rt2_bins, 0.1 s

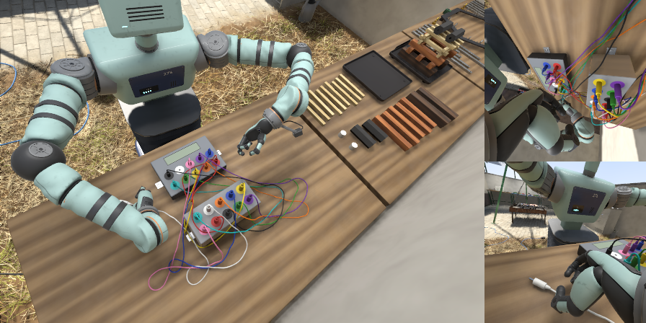R 490 -220 852, -37 -46 -81, -78 62 0, 10, tips 14 23 90, 15 56 91, 6 36 62. L 564 116 1030, 63 -77 -10, 60 40 70, 11, tips 14 -23 90, 14 -56 92, 5 -37 62. Base. Camera 796 -108 1584, -35 33 -88, 47 87 14

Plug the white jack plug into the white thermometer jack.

0 124 122 125 128 128 128 220 128 128 128 128 128 128 128 128 128 128 128 128 128 128 128 220 128 128 128 128 128 128 128 128 128 128 128 128
